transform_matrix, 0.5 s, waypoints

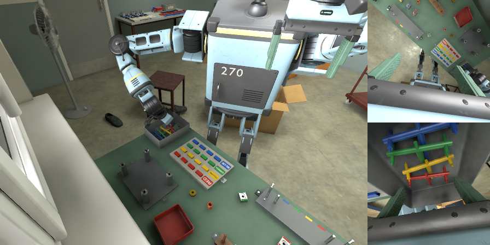R 156 -323 814, -44 25 -86, -51 -86 1, 99. L 474 98 1338, -1 0 -100, 0 -100 0, 110. Base. Camera 921 -23 1509, -74 -22 -64, -29 96 1
right matrix: 0.738 -0.511 -0.440 0.156 -0.446 -0.859 0.250 -0.323 -0.506 0.012 -0.862 0.814; gripper: 0.099
left matrix: 1.000 0.000 -0.006 0.474 0.000 -1.000 -0.002 0.098 -0.006 0.002 -1.000 1.338; gripper: 0.110
base: 0.000 0.000 0.000

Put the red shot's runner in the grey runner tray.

right matrix: 0.738 -0.511 -0.440 0.168 -0.446 -0.859 0.250 -0.330 -0.506 0.012 -0.863 0.905; gripper: 0.110
left matrix: 1.000 0.000 0.000 0.474 0.000 -1.000 0.000 0.098 0.000 0.000 -1.000 1.339
base: 0.000 0.000 0.001
